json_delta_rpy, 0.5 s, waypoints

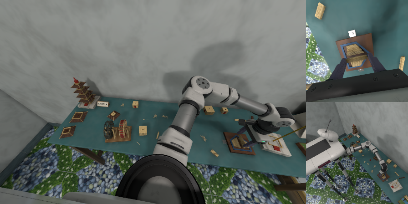R 551 -469 65, 0 2 -100, 100 2 0, 65. Base. Camera 248 10 638, 67 9 -74, 13 -99 0

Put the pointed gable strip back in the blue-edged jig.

{"arm": {"position": {"x": -3.3, "y": -5.8, "z": -21.7}, "rotation": {"roll": -0.4, "pitch": -0.1, "yaw": -0.2}, "grip": 0.56}}
